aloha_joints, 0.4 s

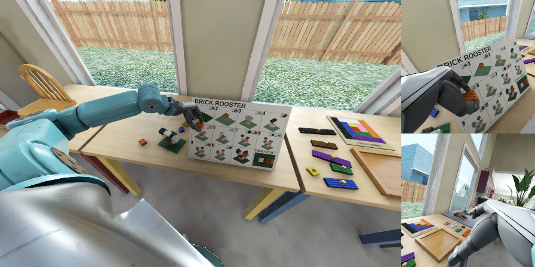R joints 31 13 13 128 -6 -78 41, 571 -393 313, 70 1 -71, 51 -70 50, 96, tips 15 -12 123, 21 106 124, 4 106 125. L joints 15 73 -8 127 60 -52 66, 484 293 208, 12 -52 -85, -97 -23 0, 15, tips 16 -25 124, 16 -66 125, 7 -45 62. Torso joints 251. Base. Head 36 46. Camera 156 47 584, 56 41 -72, 59 -81 0
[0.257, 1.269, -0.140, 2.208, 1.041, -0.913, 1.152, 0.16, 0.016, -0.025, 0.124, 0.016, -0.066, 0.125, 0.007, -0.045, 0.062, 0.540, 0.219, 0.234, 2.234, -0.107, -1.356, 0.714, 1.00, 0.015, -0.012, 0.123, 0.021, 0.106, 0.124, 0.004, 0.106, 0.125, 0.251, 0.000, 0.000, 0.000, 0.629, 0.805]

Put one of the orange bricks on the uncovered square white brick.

[-0.167, 1.278, 0.423, 2.093, 1.373, -0.934, 0.790, 0.00, 0.017, -0.043, 0.119, 0.018, -0.048, 0.120, 0.007, -0.045, 0.062, 0.542, 0.219, 0.232, 2.234, -0.109, -1.359, 0.714, 1.00, 0.015, -0.012, 0.123, 0.021, 0.106, 0.124, 0.004, 0.106, 0.125, 0.250, 0.000, 0.000, 0.000, 0.629, 0.805]
